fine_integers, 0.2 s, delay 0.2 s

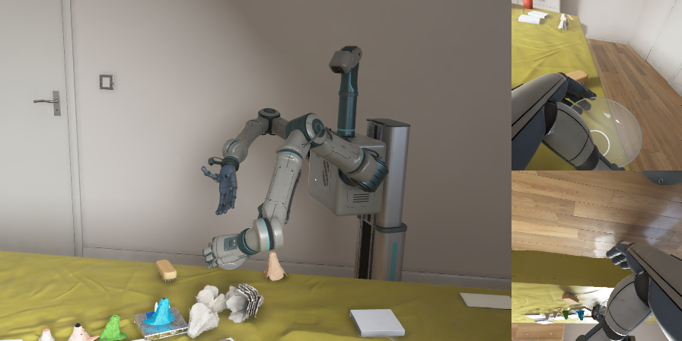R 506 -68 140, 75 66 -3, -27 27 -92, 93, tips 15 -32 109, 21 125 104, 4 126 108, -12 126 105, -31 120 82. L 535 311 72, -23 -73 -65, -96 29 2, 93, tips 15 10 121, 21 -102 120, 4 -94 123, -12 -94 119, -28 -94 103. Camera 861 1633 620, -28 -93 -23, -96 28 3
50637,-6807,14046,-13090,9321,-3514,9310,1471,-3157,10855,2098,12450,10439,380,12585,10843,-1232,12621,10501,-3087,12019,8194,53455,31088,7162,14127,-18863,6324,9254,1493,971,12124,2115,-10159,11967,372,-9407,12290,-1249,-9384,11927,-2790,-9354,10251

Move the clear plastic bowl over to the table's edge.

51208,-3492,13459,-14347,6210,-3659,9310,1471,-3057,10855,2099,12454,10433,379,12580,10852,-1239,12615,10508,-2986,11919,8294,54175,29526,4345,13892,-18990,6233,7812,1508,528,12095,2060,-9567,12133,400,-9097,12291,-1228,-9377,11930,-2797,-9312,10280
